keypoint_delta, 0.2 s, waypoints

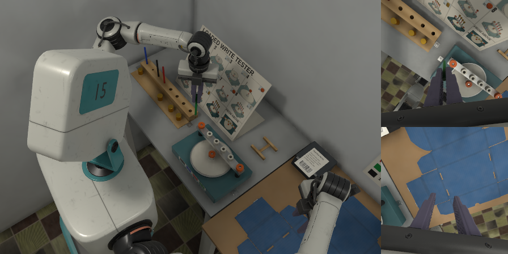R 347 957 305, 0 100 1, 11 1 -99, 40. L 42 928 748, 0 100 0, 99 0 -14, 7. Base. Camera 1997, 2 83 56, 100 -2 0

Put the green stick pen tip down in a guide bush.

R499499500501500500501500500 L560490421496500499504500497 B500500500
